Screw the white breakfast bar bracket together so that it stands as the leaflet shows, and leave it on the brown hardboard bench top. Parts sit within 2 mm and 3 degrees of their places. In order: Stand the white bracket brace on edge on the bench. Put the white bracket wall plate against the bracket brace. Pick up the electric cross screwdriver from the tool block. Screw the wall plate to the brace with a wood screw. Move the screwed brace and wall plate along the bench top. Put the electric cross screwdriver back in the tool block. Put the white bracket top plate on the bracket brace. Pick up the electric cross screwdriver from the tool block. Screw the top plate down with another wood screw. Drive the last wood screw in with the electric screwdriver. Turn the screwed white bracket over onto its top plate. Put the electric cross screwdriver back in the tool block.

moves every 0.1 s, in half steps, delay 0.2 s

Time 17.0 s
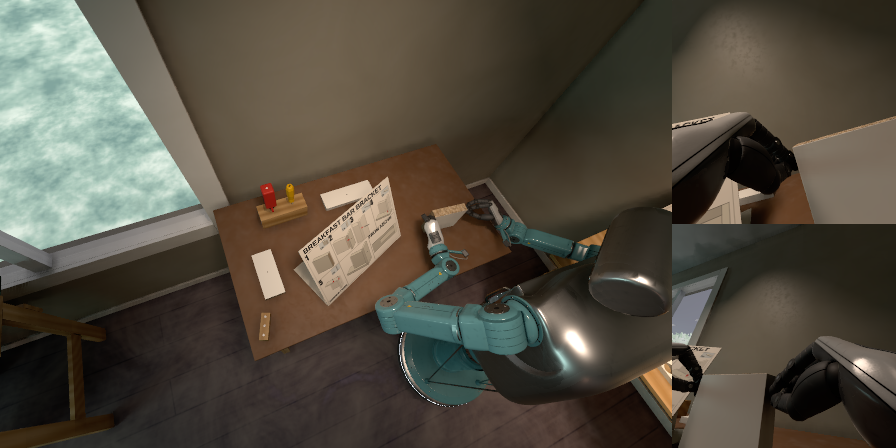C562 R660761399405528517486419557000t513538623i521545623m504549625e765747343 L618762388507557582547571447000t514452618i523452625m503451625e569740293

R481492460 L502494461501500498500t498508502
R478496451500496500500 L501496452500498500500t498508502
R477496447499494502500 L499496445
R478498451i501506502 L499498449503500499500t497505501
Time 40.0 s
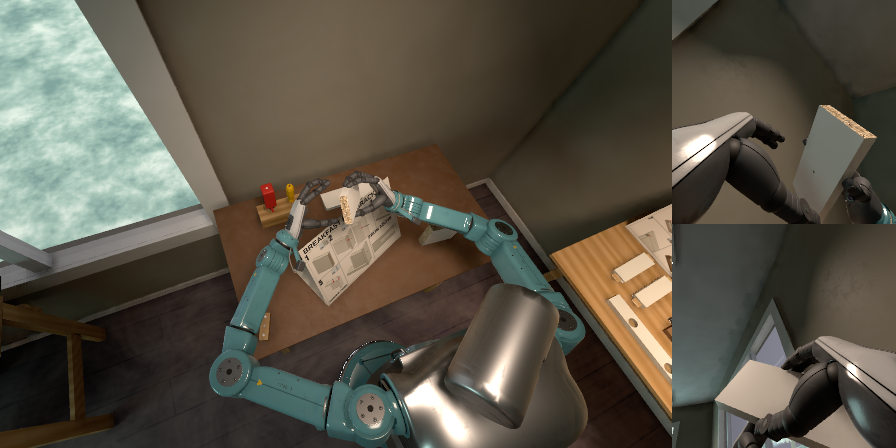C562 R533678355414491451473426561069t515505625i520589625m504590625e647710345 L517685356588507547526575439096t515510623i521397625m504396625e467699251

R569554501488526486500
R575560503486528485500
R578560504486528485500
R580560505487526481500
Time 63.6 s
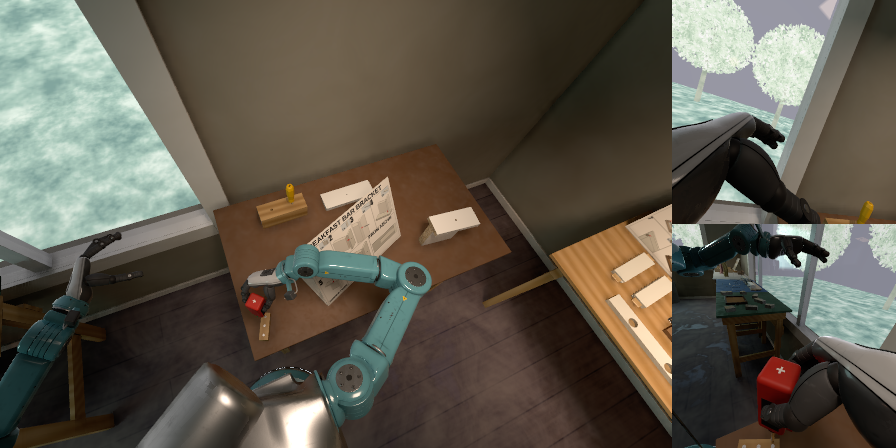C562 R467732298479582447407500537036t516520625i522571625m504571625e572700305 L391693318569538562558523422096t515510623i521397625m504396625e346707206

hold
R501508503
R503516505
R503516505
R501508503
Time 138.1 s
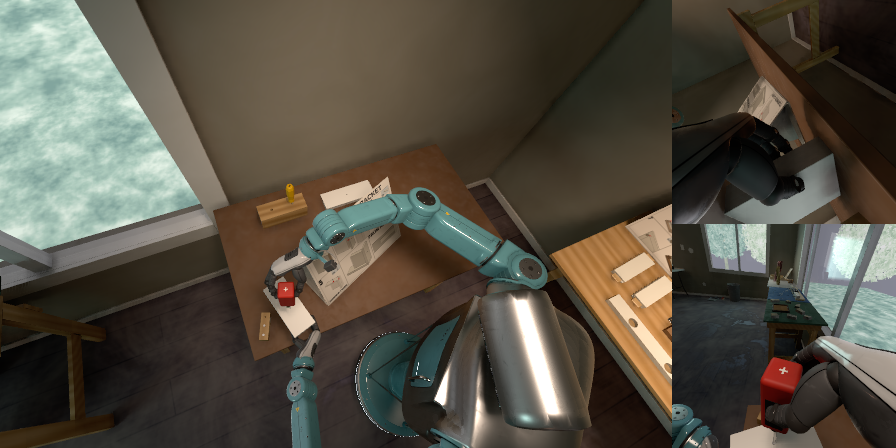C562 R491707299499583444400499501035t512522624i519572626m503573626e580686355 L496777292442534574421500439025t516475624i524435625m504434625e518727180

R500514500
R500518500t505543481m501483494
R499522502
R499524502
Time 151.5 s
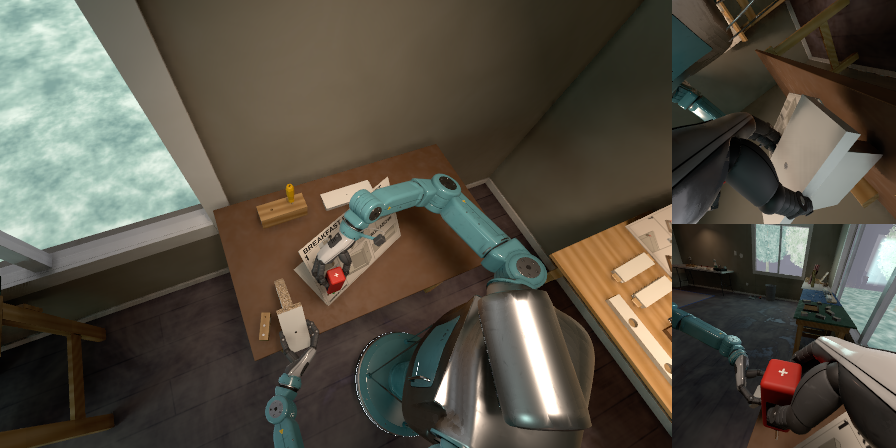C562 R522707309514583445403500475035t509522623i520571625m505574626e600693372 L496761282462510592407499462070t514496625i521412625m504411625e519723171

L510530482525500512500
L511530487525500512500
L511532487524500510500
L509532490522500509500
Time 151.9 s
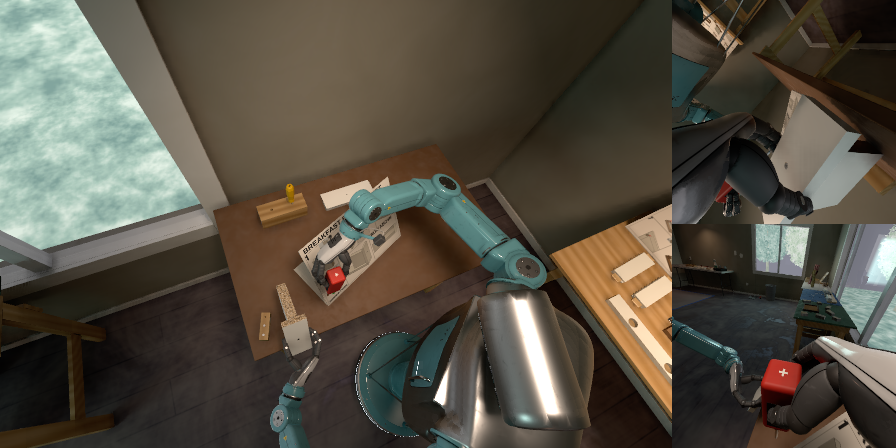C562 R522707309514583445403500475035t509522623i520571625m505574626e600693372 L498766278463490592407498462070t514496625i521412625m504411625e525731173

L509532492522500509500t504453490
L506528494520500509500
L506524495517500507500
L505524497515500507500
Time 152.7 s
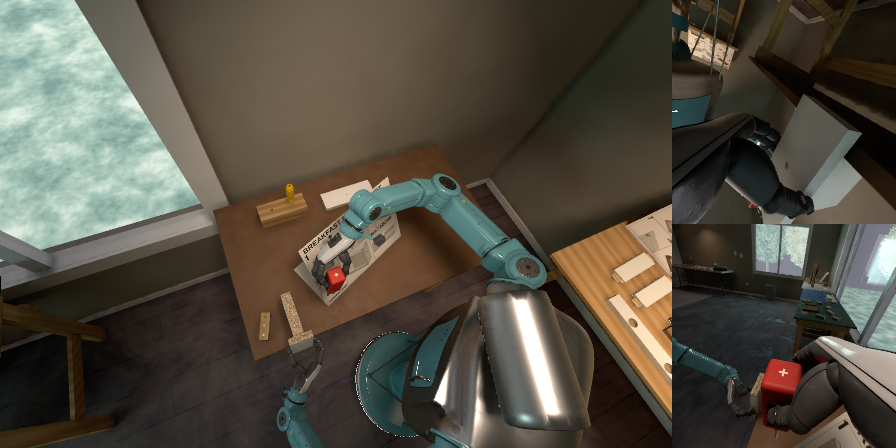C562 R522707309514583445403500475035t509522623i520571625m505574626e600693372 L500778275465461585408499462069t515496625i521412625m504411625e532745188

hold
hold
L500504500500500500500t501475498i500516499m500508499
Lt501500500i500501500m500501500
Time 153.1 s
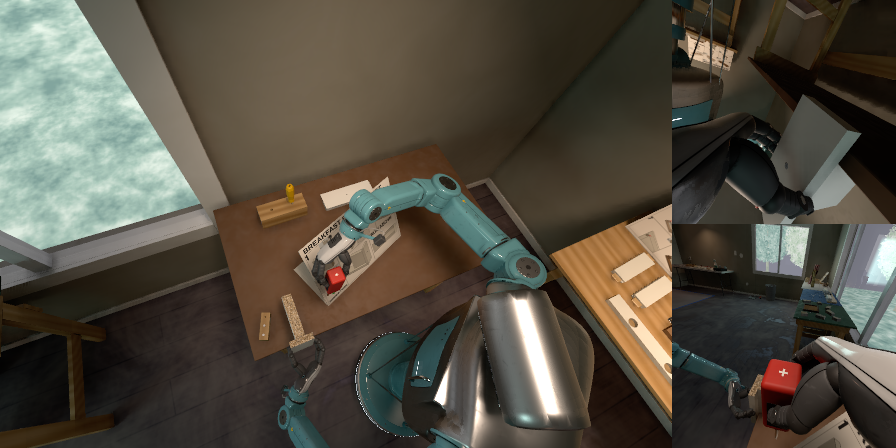C562 R522707309514583445403500475035t509522623i520571625m505574626e600693372 L501779274466457584408498462069t515496625i521412625m504411625e532746191

Lt500501500i500499500m500499500
Lt500501500i500498500m500498500
Lt500501500i500498500m500497500
Li500497500m500497500
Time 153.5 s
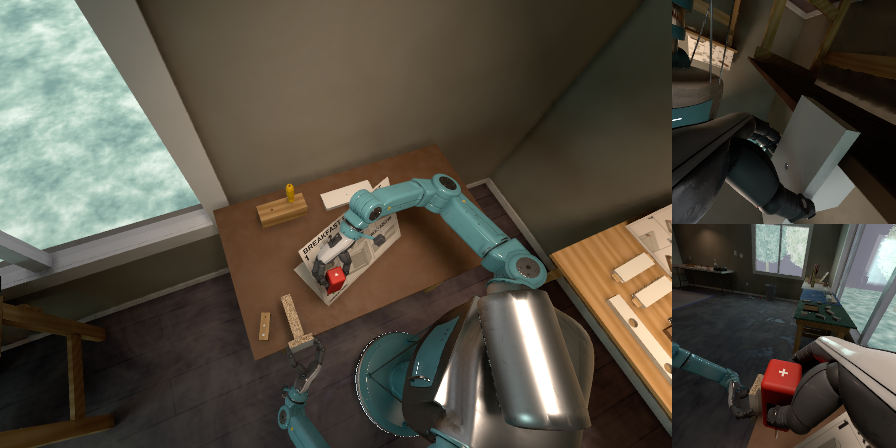C562 R522707309514583445403500475035t509522623i520571625m505574626e600693372 L501779274466457584408499462074t515499624i521411625m504410625e532746192

Lt500506500i500492500m500492500
Lt500509500i500492501m501490500
Lt500507500i500492500
L501500498
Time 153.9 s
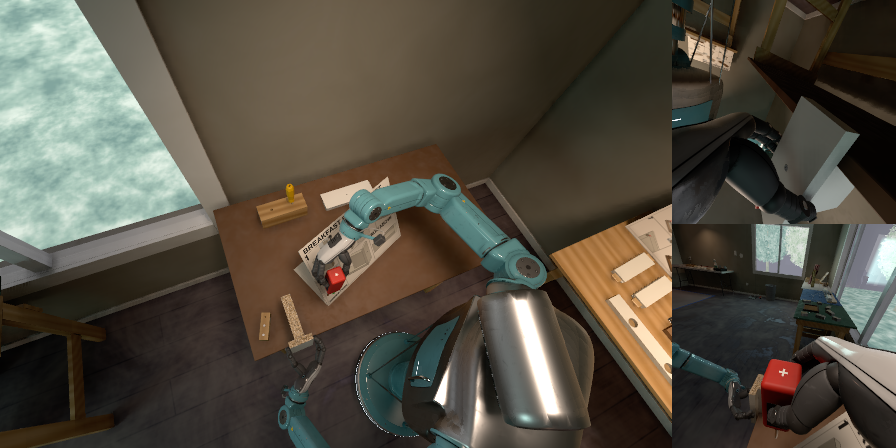C562 R522707309514583445403500475035t509522623i520571625m505574626e600693372 L501779274466457584408498462088t515506624i521402626m504402625e533746192

hold
L500500500
hold
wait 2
L509510480t500502499i500497499m500497500
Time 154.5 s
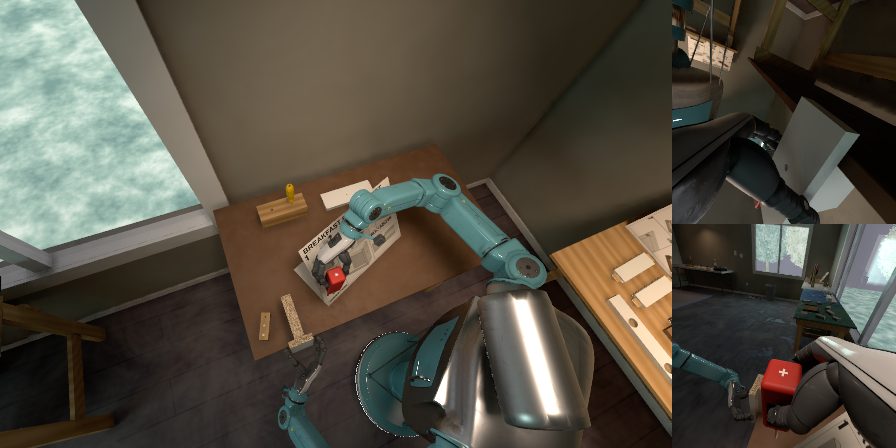C562 R522707309514583445403500475035t509522623i520571625m505574626e600693372 L501779274466457584408498462095t515509624i521399625m504399625e533746192

L517518461499500502500
L517520447496500507500
L509514446493502515500t500501500
L494500458489506522500
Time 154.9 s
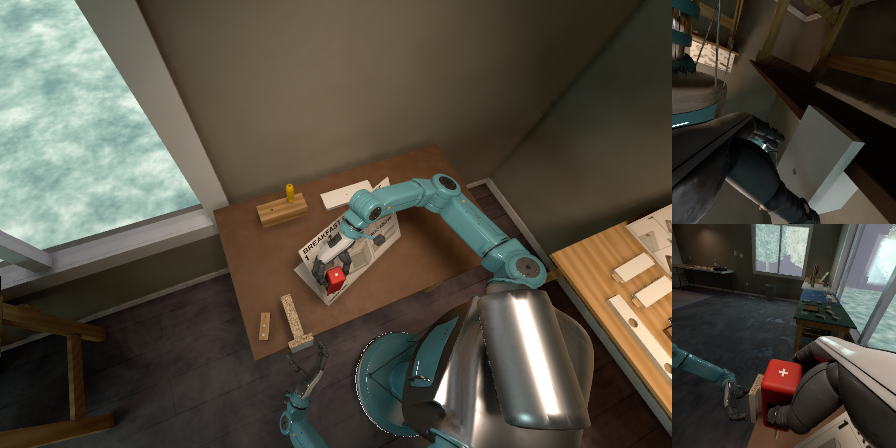C562 R522707309514583445403500475035t509522623i520571625m505574626e600693372 L503782269466457584408497462096t515510623i521396625m504396625e534747190

L481486475483508528500
L472478483481508534500
L471476485481508534500
L473476485481510532500
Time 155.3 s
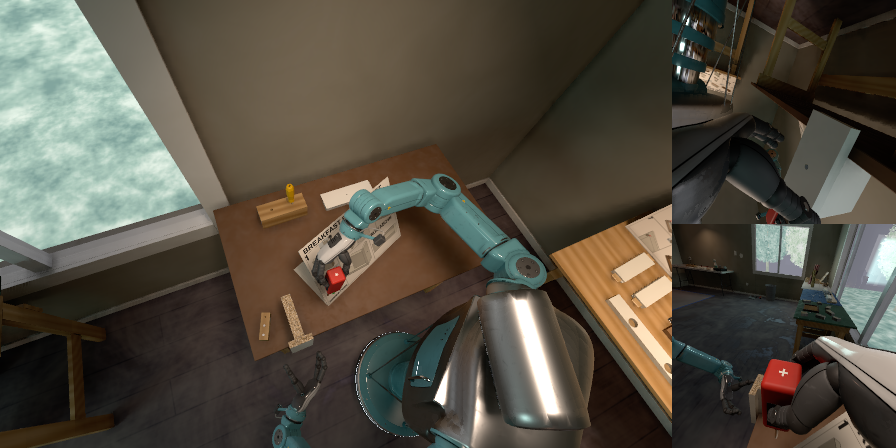C562 R522707309514583445403500475035t509522623i520571625m505574626e600693372 L501781261477461589408478467096t515511623i521396624m504396625e532742182

L473474485481510532500
L471474485481508534500
L472476483481508534500
L474476483483508534500
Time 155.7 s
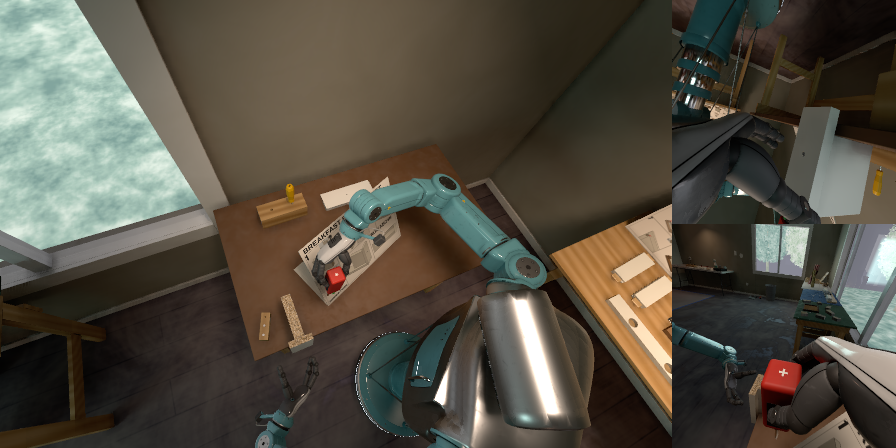C562 R522707309514583445403500475035t509522623i520571625m505574626e600693372 L496776259492469595415452477096t515511624i521396624m504396625e526734175

L473474485483508532500
L473474485481508532500
L473474485481508532500
L473474485481508534500e483452482
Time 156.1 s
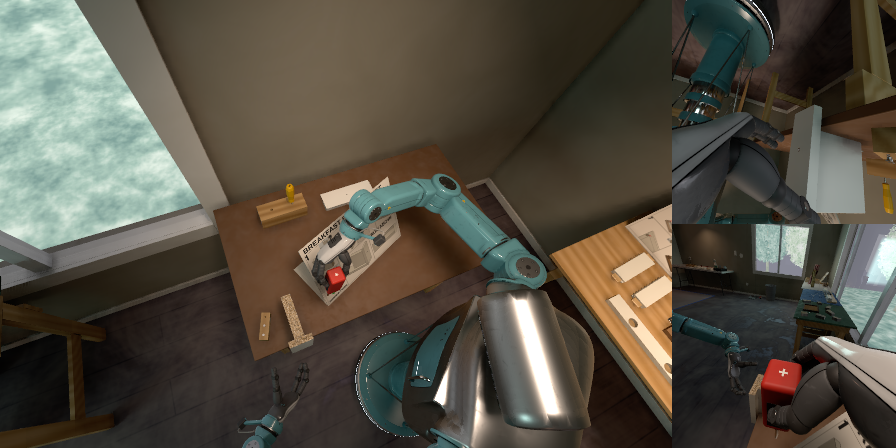C562 R522707309514583445403500475035t509522623i520571625m505574626e600693372 L490771256504481598429430489096t515511624i521396624m504396625e522725170

L475474486481508534500
L475474486481508532500
L475474486481508532500
L475474486481508534500
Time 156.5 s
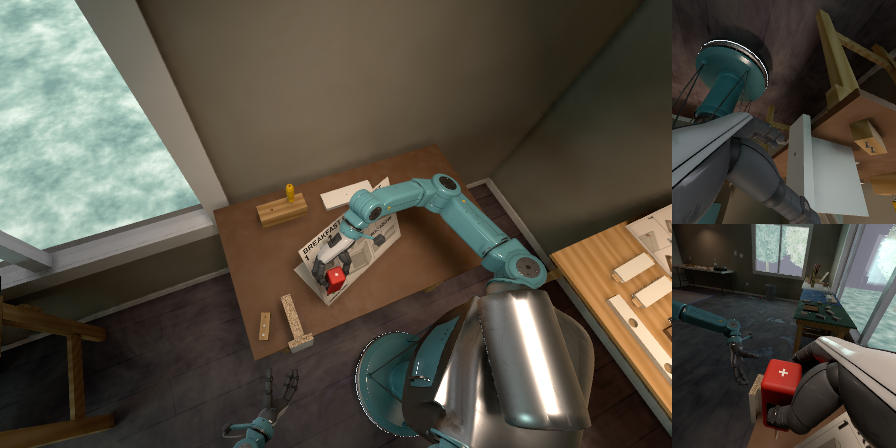C562 R522707309514583445403500475035t509522623i520571625m505574626e600693372 L485767253512496599448415503096t515511624i521396624m504396625e518715166

L475474486481508534500
L475474486481508532500
L475474486481508532500
L475474486481508532500
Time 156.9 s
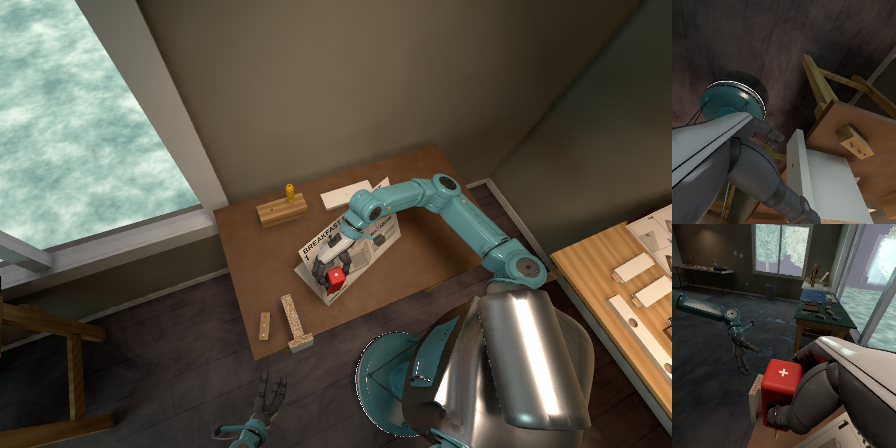C562 R522707309514583445403500475035t509522623i520571625m505574626e600693372 L479761249517515597474405520096t515511624i521396624m504396625e517707162

L477474486483510534500
L477474486483510534500
L477474486481508532500
L477476486481506532500
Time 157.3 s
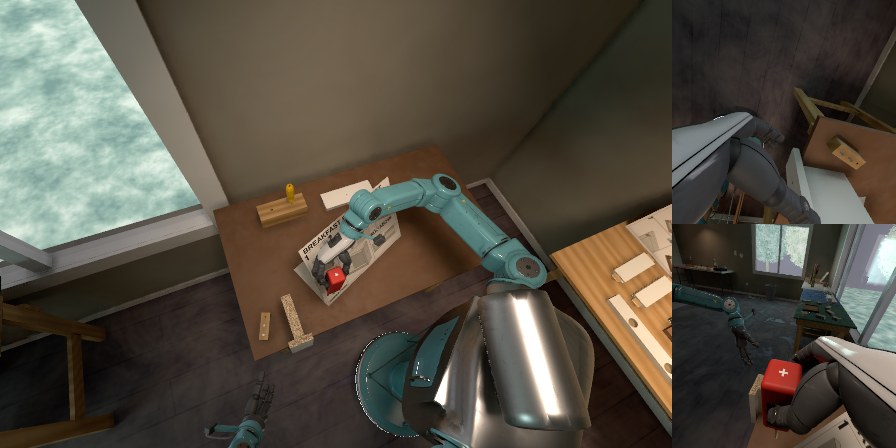C562 R522707309514583445403500475035t509522623i520571625m505574626e600693372 L474757246518532593500405533096t515511624i521396624m504396625e517702160

L478476489484506531500
L482480492488506525500
Rt510543481 L487486494490504518500
L495492496495502509500
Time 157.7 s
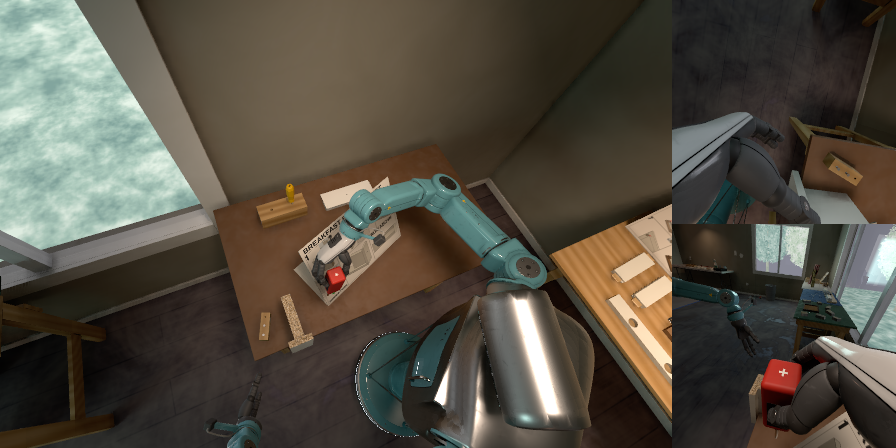C562 R522707309514583445403500475035t509522623i520571625m505574626e600693372 L470753244514545588519411542096t515511624i521396624m504396625e517699159

hold
L500500500
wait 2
B500501498
B500503494
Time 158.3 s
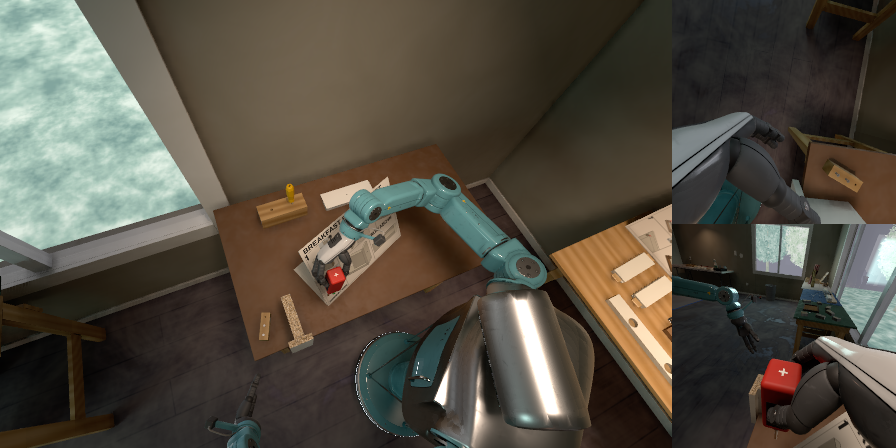C562 R522707309514583445403500475035t509522623i520571625m505574626e600693372 L468751243513548587525414544096t515511624i521396624m504396625e517698159

B500506487
B501510481
B501513474
B501516468
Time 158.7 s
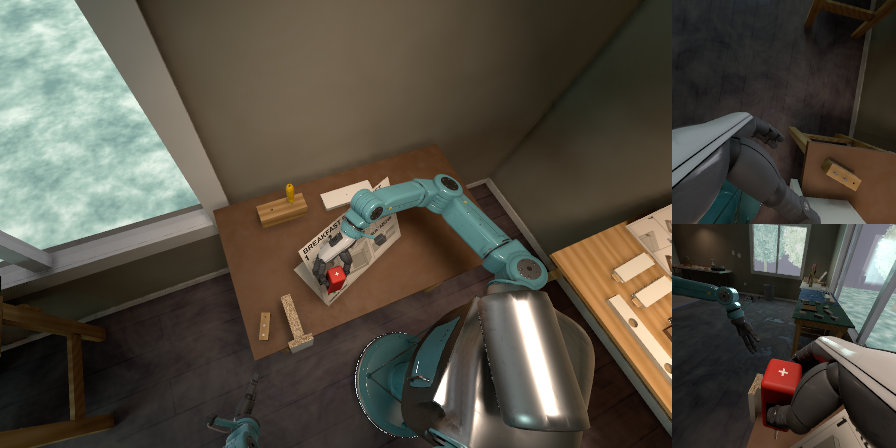C562 R523707310513583445403500477035t509522623i520571625m505574626e603693371 L467751246515548586526414544096t515511624i521396624m504396625e513698160

B501519461
B502522456
B502525450
B503527445
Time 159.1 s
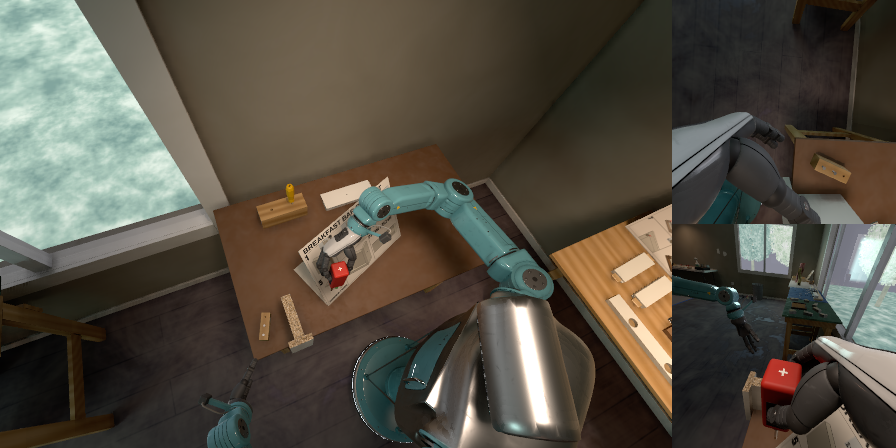C562 R526707314508583444401500486035t509522623i520571625m505574626e610693367 L464751255523548585530414541096t515511624i521396624m504396625e503698165

B503529440
B503532436
B503534432
B504535428
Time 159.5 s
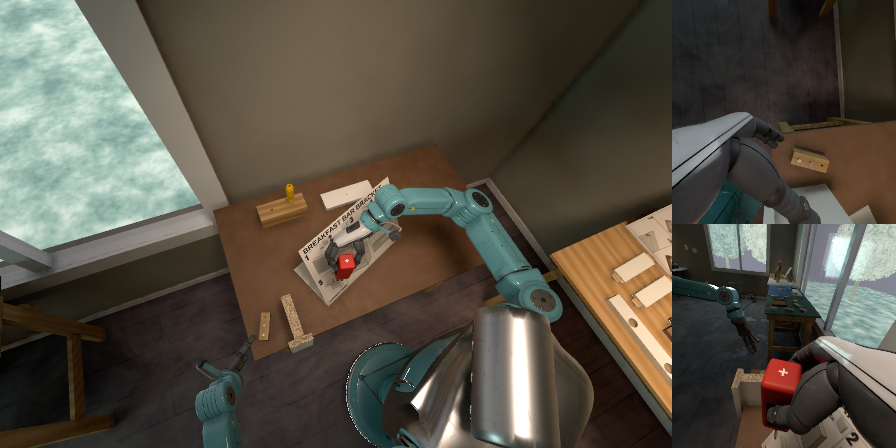C562 R531707321497583444400500506035t509522623i520571625m505574626e627693355 L460752274539548579537414535096t515511624i521396624m504396625e478698181

B504536425
B504538423
B505539421
B505540419
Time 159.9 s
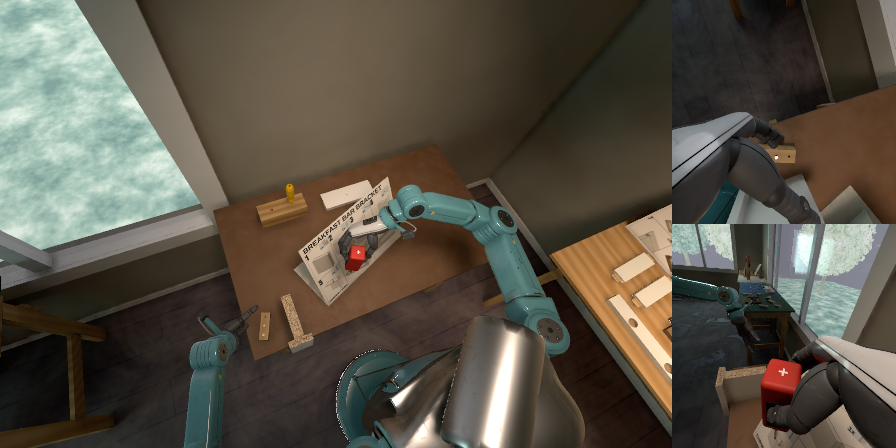C562 R539707326486583445403500525035t509522623i520571625m505574626e637693344 L459752295553548569543414527096t515511624i521396624m504396625e461698197

B505541417
B505541417
B505540417
B505540418
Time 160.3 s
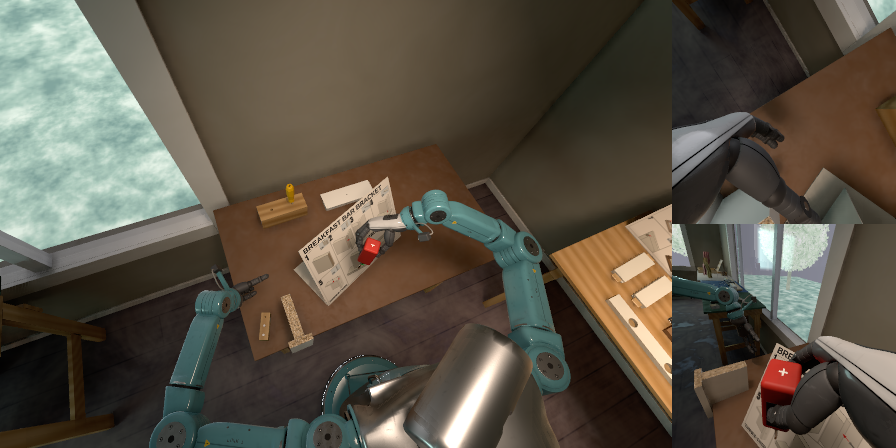C562 R549707332473583451412500548035t509522623i520571625m505574626e649693324 L465752321569548554549414515096t515511624i521396624m504396625e442698226

B504540419
B504539421
B504537423
B504536426
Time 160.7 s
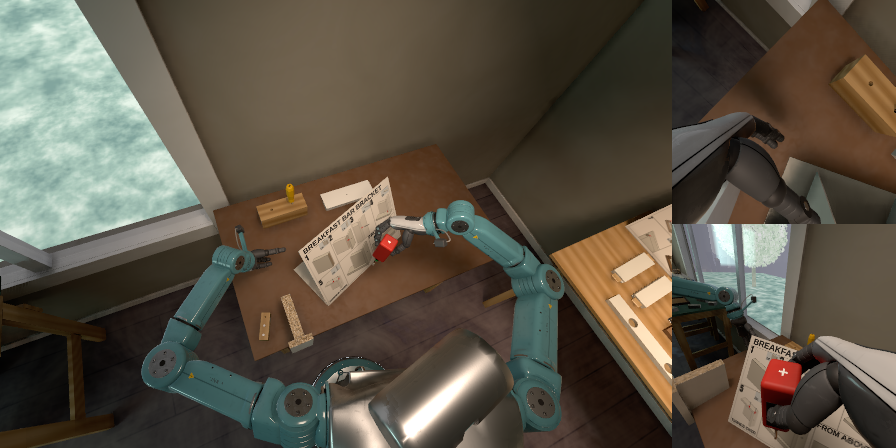C562 R562707334460583460430500571035t509522623i520571625m505574626e656693295 L478752348581548532551414501096t515511624i521396624m504396625e429698267

B504535429
Rt508543481 B504533433
B503531437
B503529442
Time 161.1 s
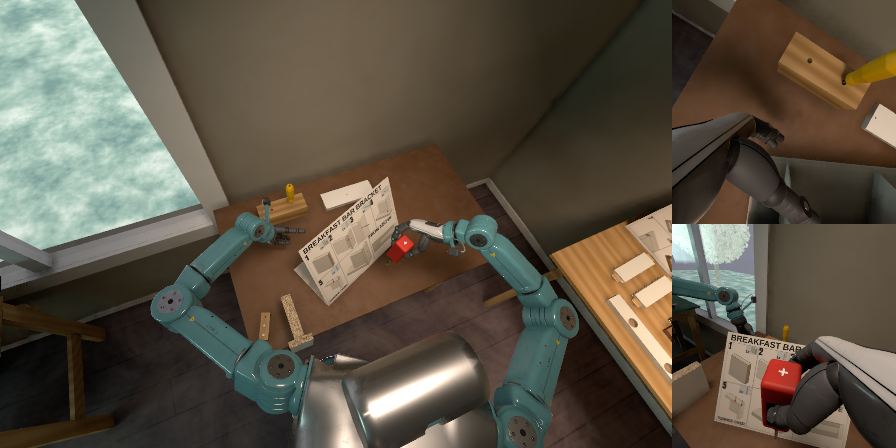C562 R572707333453583469445500584035t509522623i520571625m505574626e656693279 L492752363586548515550414490096t515511624i521396624m504396625e428698290

B503526446
B502524451
B501521457
B501518464
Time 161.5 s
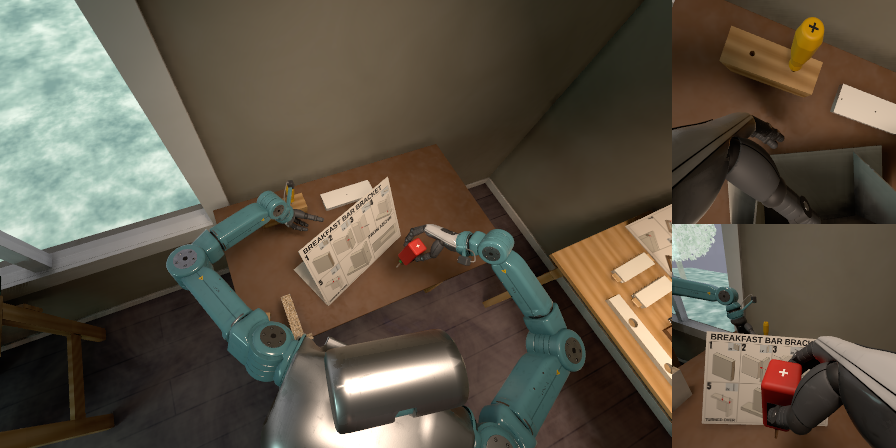C562 R581707331447583479463500593035t508522623i520571625m505574626e653693259 L509752377588548498547414481096t515511624i521396624m504396625e432698320

B501515470
B501512476
B501509482
B500506488
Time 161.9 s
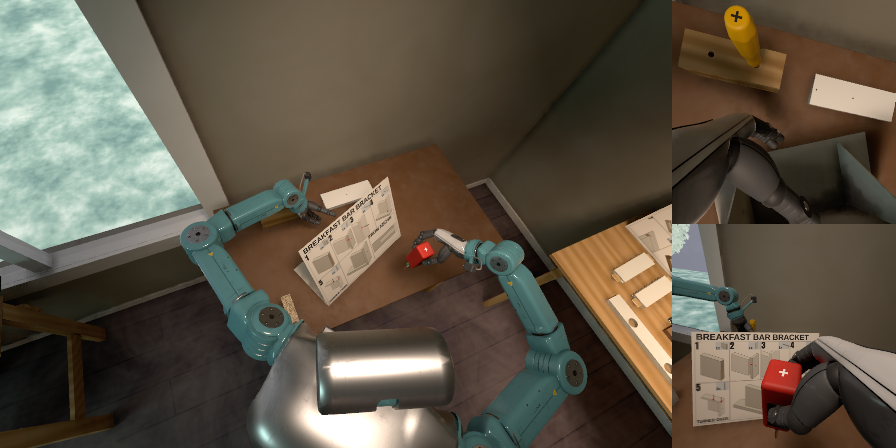C562 R586707329446583485473500596035t508522623i520571625m505574626e649693251 L519752382587548488545414476096t515511624i521396624m504396625e436698333

hold
hold
hold
hold
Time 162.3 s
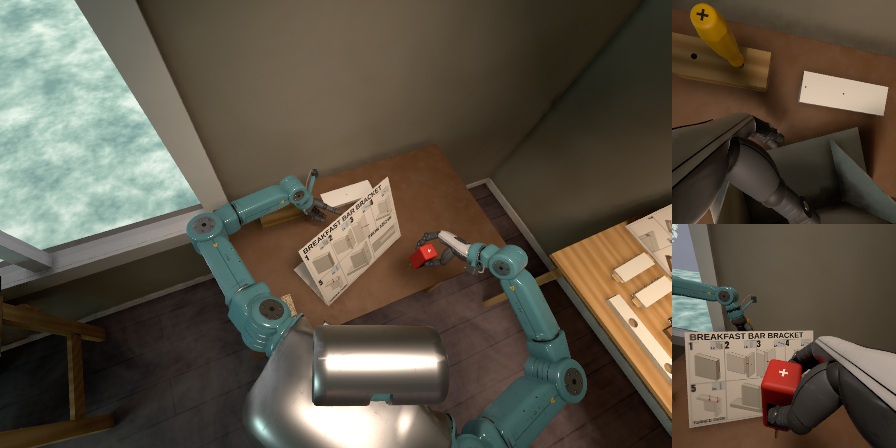C562 R587707328445583487476500597035t508522623i520571625m505574626e649693249 L522752383586548486544414474096t515511624i521396624m504396625e437698336

hold
L501504509505504504500
L502510520512508508500
L503518530519510514500
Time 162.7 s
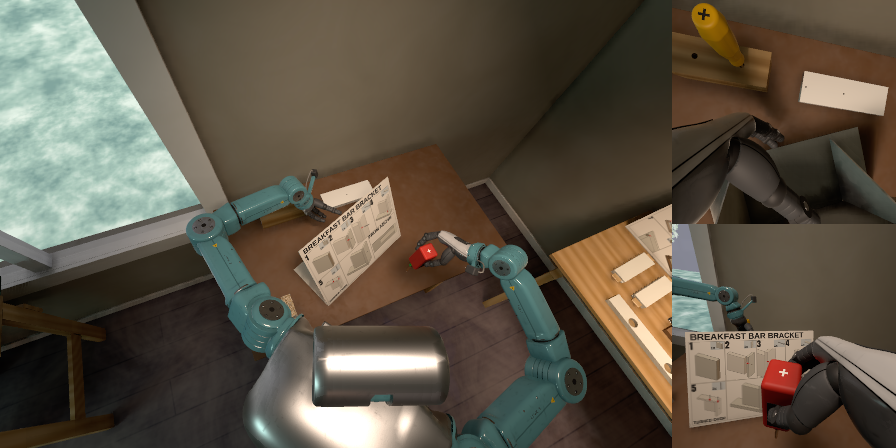C562 R587707328445583487476500597035t508522623i520571625m505574626e649693249 L522752383586549486544414474096t515511624i521396624m504396625e437698335

L503522537524512518500
L504524539526514519500
L506526540526516519500
L506524542527516519500
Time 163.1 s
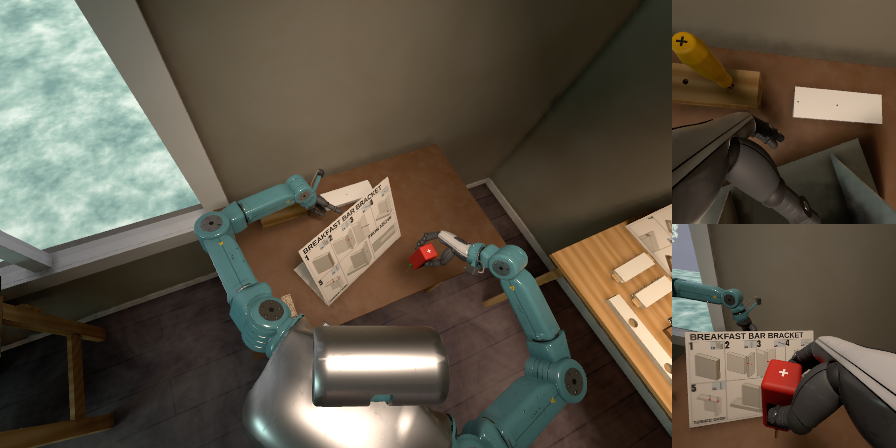C562 R587707328445583487476500597035t508522623i520571625m505574626e649693249 L522757391578561487550426456096t515511624i521396624m504396625e442700339

L506524542527516519500
L506524540527514519500
L506522540527514519500
L508520540527516519500
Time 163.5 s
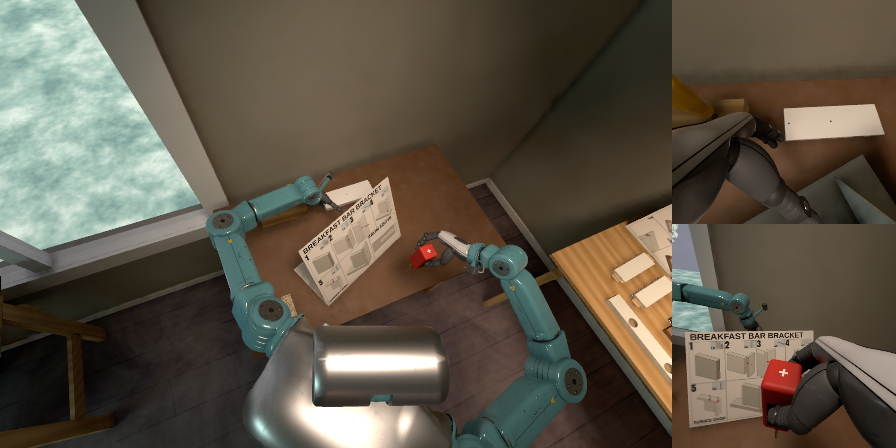C562 R587707328445583487476500597035t508522623i520571625m505574626e649693249 L523762399569572490552441439096t515511624i521396624m504396625e447703341

L508522540527516519500
L508522540527516519500
L508520540526516519500
L510518541526516519500
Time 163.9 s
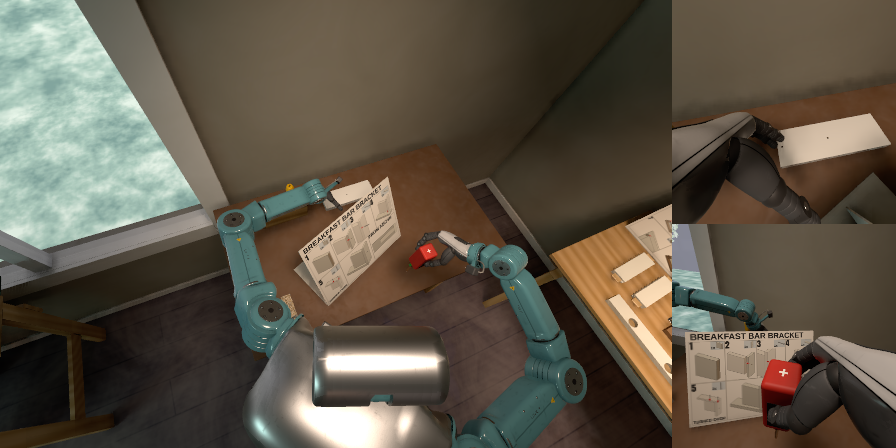C562 R587707328445583487476500597035t508522623i520571625m505574626e649693249 L525767408558582498551462423096t515511624i521396624m504396625e453705343

L510520541527516519500
Rt510543481i500471490 L511518539526514517500
L507518536524514516500
L505514529521512513500
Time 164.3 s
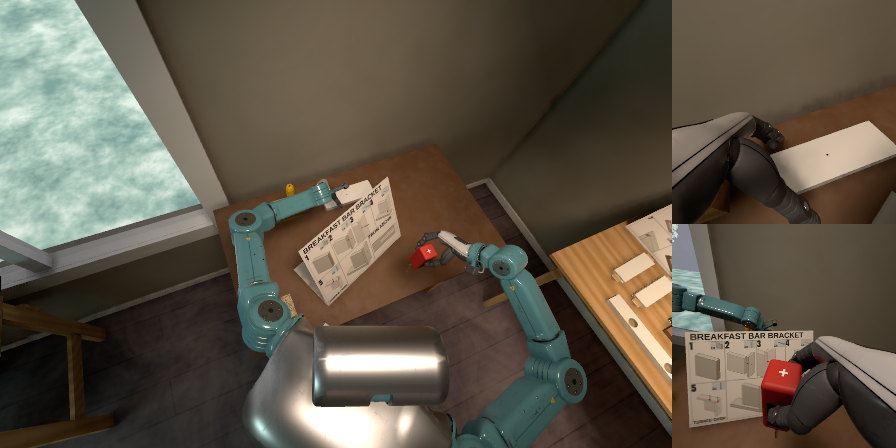C562 R587707328445583487476500597035t508522623i521571625m505574626e649693249 L527772418546589509543487411096t515511624i521396624m504396625e461709345

L504510520513508511500
L503506509507504504500
hold
hold
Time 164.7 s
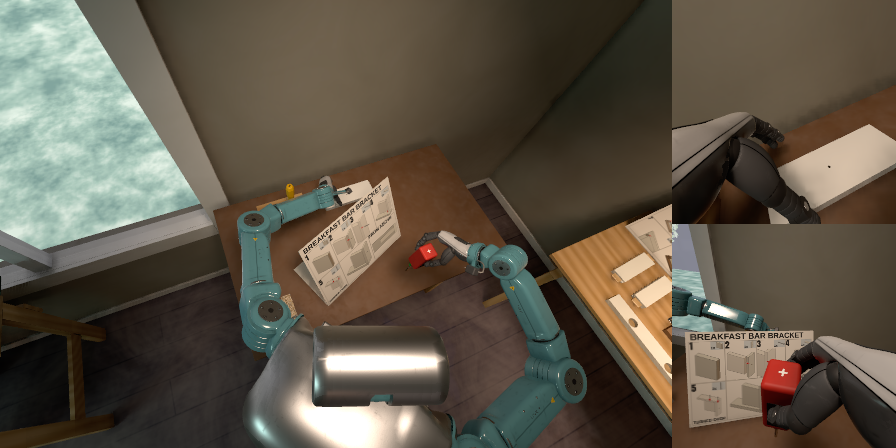C562 R587707328445583487476500597035t509522623i522571626m506574626e649693249 L528774423540590516538500407096t515511624i521396624m504396625e465711346

hold
L504518501t500495501i500505501m500505500
L508536502t500489503i500511503m500504501
Rt511543481i498471489m500483495 L511546504t500499500i500504501m500502500
